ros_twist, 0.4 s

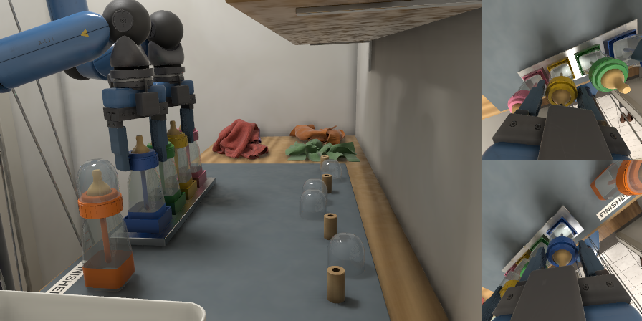R 406 -126 149, 0 0 -100, -56 -83 0, 65. L 407 42 149, 0 0 -100, -56 -83 0, 64. Base. Camera 700 -765 306, -18 95 -24, 98 17 -5

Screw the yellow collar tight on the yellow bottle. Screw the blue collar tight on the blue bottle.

right_twist: {linear: {x: 0.001, y: 0.000, z: 0.000}, angular: {x: -0.02, y: -0.01, z: 2.03}}
right_gripper: {position: 0.065}
left_twist: {linear: {x: 0.001, y: 0.000, z: 0.001}, angular: {x: 0.00, y: 0.00, z: 2.05}}
left_gripper: {position: 0.064}
cmd_vel: {linear: {x: 0.000, y: 0.000}, angular: {z: 0.000}}
